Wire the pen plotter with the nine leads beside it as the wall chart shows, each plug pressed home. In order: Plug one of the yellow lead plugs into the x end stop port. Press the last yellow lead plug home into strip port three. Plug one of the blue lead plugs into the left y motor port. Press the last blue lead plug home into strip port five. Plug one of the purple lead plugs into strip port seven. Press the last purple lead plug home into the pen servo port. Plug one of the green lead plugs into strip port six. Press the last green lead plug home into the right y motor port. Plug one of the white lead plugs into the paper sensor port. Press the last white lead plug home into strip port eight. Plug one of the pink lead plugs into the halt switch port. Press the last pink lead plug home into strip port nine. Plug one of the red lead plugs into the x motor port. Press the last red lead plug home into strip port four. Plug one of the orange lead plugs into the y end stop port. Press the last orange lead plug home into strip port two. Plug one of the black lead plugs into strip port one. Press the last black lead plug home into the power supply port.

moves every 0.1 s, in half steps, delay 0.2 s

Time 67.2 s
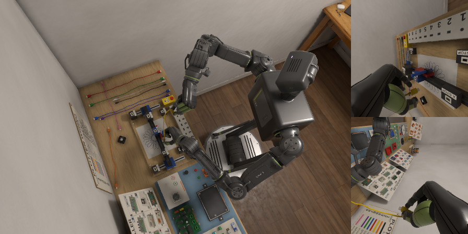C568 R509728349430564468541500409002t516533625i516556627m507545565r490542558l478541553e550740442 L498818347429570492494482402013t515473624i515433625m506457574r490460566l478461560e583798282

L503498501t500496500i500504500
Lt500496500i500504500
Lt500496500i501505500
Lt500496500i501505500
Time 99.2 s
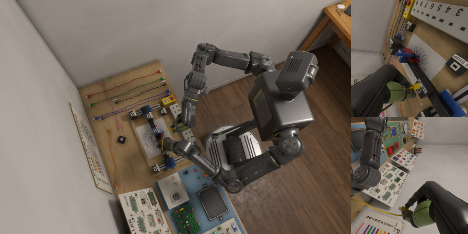C568 R509745335430564468541500409002t516534625i516556627m507545565r490542558l478541553e547748435 L496832334462586466542483411000t514458626i517447626m506456575r490459566l479461560e582805290

Li503518493m500500497r500500497l501499497
Lt502487495i501513495m500500497r500500497
Lt503490497i502510497m500500497l500500498
Lm500500497r500500497l500500498
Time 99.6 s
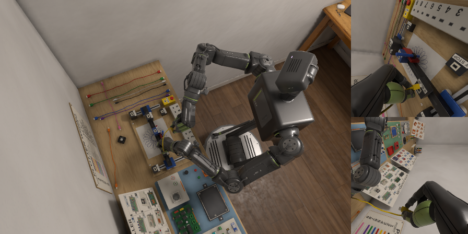C568 R509745335430564468541500409002t516534625i516556627m507545565r490542558l478541553e547748435 L495832334462586466542483411000t513457625i517448626m506456572r490459564l479461557e582805290

Lt503487497i502510497m500500497l500500498
Lt502486496m500500497r500499497l500499498
Li501510496m500500497
Lm500500497
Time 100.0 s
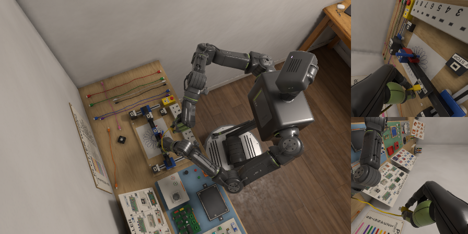C568 R509745335430564468541500409002t516534625i516556627m507545565r490542558l478541553e547748435 L496832334462586466542483411000t514459626i517450625m506456568r490459560l479460554e582805290

L503496501t502491497i501508497m500500499r500500501
L503494501t502503500i500496500m500501504r500502503l500500502
L506490503t502514499i499486500m500501508r500501506l500501503
L512488505501500502500t501516499i498484500m500501508
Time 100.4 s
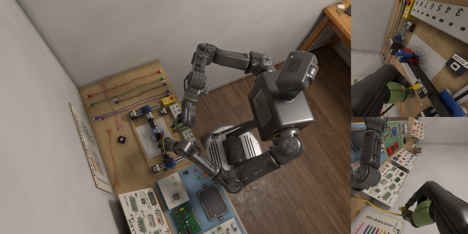C568 R509745335430564468541500409002t516534625i516556627m507545565r490542558l478541553e547748435 L496832334462586466542483411000t513458626i517448626m506456565r490459558l479459553e582805290

R503494501 L520484507505500504500m500500502r500500504
R503488501 L526482508507500508500m500500502l500500502
R504480502 L530476508510502513500t500503500r500500502
R504476502 L537470508510502517500
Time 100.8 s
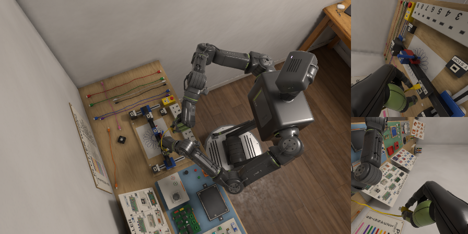C568 R509745335430564468541500409002t516534625i516556627m507545565r490542558l478541553e547748435 L498830335461586467542485410011t515472625i515434626m506457573r490460564l478460556e583806289

R503474501 L543464510509502520500l500500502
R503472501 L546460510504502523500l501501502
R503472501 L543458510499500522500
R504474502 L540460509495500519500
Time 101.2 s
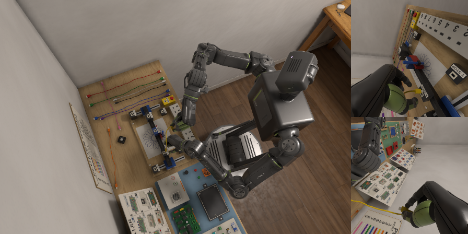C568 R509740335430564468541500409002t516534625i516556627m507545565r490542558l478541553e548745434 L505824337451583474542496409015t515475625i515432626m506457574r490460566l478460558e590810283

R502478503 L528464504491502517500
R501482502 L514468501491502517500
R501488502 L501476497494500510500
L491488493499500505500
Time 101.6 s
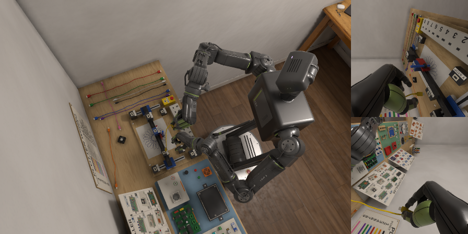C568 R509735335430564468541500409002t516534625i516556627m507545565r490542558l478541553e548742432 L512815338438574472541500409016t515475625i515432626m506457574r490460566l479461559e595811279

L490494494499500503500
hold
hold
hold
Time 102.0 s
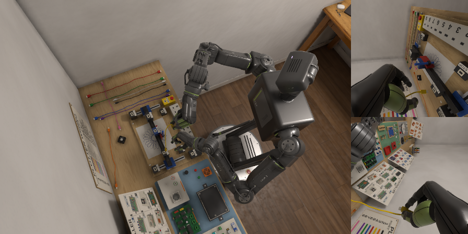C568 R509734335430564468541500409002t516534625i516556627m507545565r490542558l478541553e549742431 L511812337434570471541500409016t515475625i515432626m506457574r490460566l479461559e595810278

hold
hold
hold
hold
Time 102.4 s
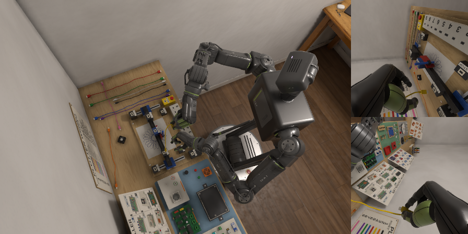C568 R509734335430564468541500409002t516534625i516556627m507545565r490542558l478541553e549742432 L510812337434569470541500409016t515475625i515432626m506457574r490460566l479461559e595810278

L499504498500508500500
L495512496499518498500
L493520492501526497500
L490526492501532497500
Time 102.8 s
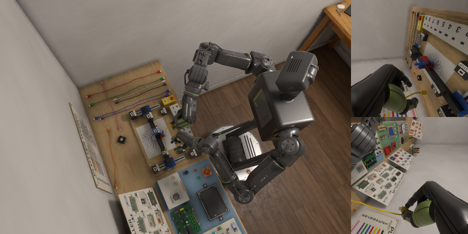C568 R509734335430564468541500409002t516534625i516556627m507545565r490542558l478541553e549742432 L510813337434569472539500408016t515475625i515432626m506457574r490460566l479461559e595810278

L483530491499536498500
L476530491496536498500
L476524495481528495500
L478518502466520494500
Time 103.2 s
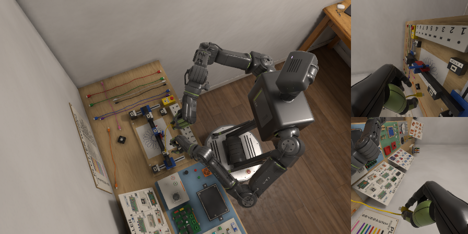C568 R509734335430564468541500409002t516534625i516556627m507545565r490542558l478541553e549742432 L507819336431571487518499402016t515475625i515432626m506457574r490460566l479461559e597808273

L482510508462512495500
L485508506465506495500
L487504505473504497500
L488502503483502498500
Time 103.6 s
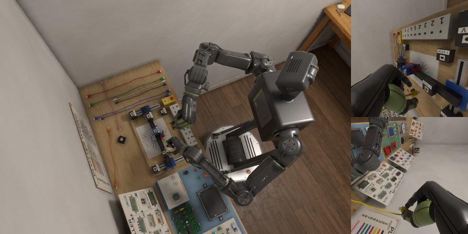C568 R509734335430564468541500409002t516534625i516556627m507545565r490542558l478541553e549742432 L502823335431571484501479402016t515475625i515432626m506457574r491460566l479461559e590802276

L494500501490500499500
hold
hold
hold
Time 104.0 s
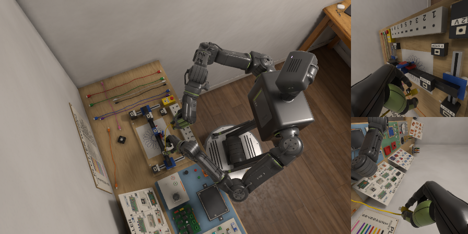C568 R509734335430564468541500409002t516534625i516556627m507545565r490542558l478541553e549742432 L499824335432569475499465406016t515475625i515432626m506457574r490460566l479461559e585799280

L502496499501498502500
L501496497502494503500t500494500i500507500
hold
Lt500494500i500507500
Lt500494500i501507500
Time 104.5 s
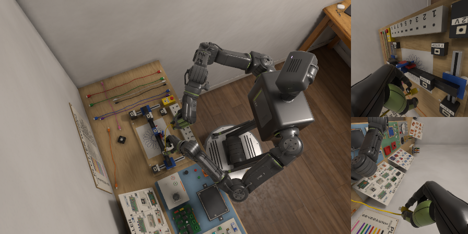C568 R509734335430564468541500409002t516534625i516556627m507545565r490542558l478541553e549742432 L499824335432569474501465406014t515474625i515432626m506457574r491460566l479461559e585800280

Lt500495500i501507500
Lt500495500i501507500
Lt500498499i500504499
Lt501493498i501508497m500500499r500500499
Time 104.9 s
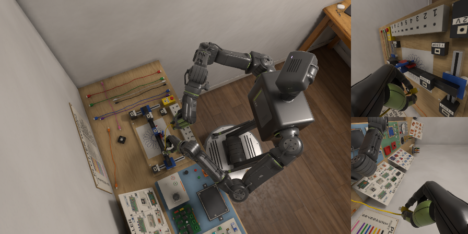C568 R509734335430564468541500409002t516534625i516556627m507545565r490542558l478541553e549742432 L499824335432568474502466406003t515467625i516441626m506457574r490460566l479461559e586800280

Lt501487495i502513494m500500497r500500497l500500498
Lt502484494i503515494
Lm500500497r500500497l501500497
Lt502485495m500500497r500500497
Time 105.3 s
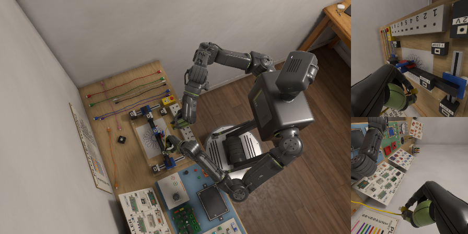C568 R509734335430564468541500409002t516534625i516556627m507545565r490542558l478541553e549742432 L499824335432568474502466406001t515466625i516444626m506457573r491460565l479461559e586800280

Lm500500497l501499498
Li502515494m500500497r499500497l500500498
hold
L502498503501500502500m500500497r500500497l500500498
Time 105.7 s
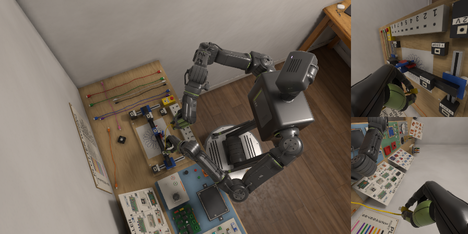C568 R509734335430564468541500409002t516534625i516556627m507545565r490542558l478541553e549742432 L499824335432568474502466406000t515465624i517443626m506457569r491460561l480460555e586800280

R504502502 L502498503502494503500
R504506502 L501498502506486506500
R502508503 L501498502512484509500t503486496m500499497r500499498l500499498
R501508502 L501498502518482508500
R501508502 L503498501526482508500
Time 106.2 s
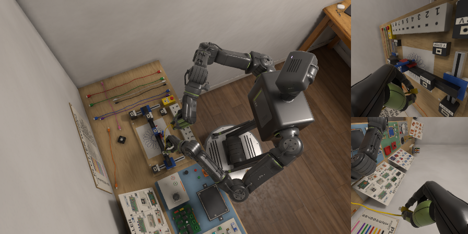C568 R509735335430564468541500409002t516534625i516556627m507545565r490542558l478541553e548742432 L499824335432568472507468406000t515465624i517444626m506457566r491460558l479460553e586801280

R501508502 L503498501531480509500t503485495m500499499r499499499l500499499
R502508503 L502502499530480508500
R502506503 L501502502527480507500
R502506503 L499506503521478508500r500498499
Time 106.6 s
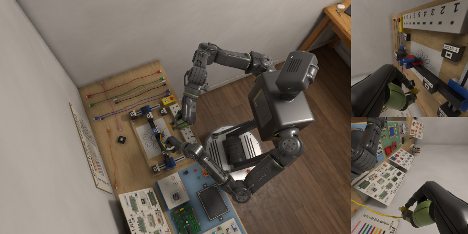C568 R509737335430564468541500409002t516534625i516556627m507545565r490542558l478541553e548744433 L499824335432568475522486403001t515465624i517444626m506455563r490459557l479459551e591806278

R502510503 L500508504514476508500
R502514503 L503512505509482507500
R502514503 L502514503507488508500
L501510502505494504500
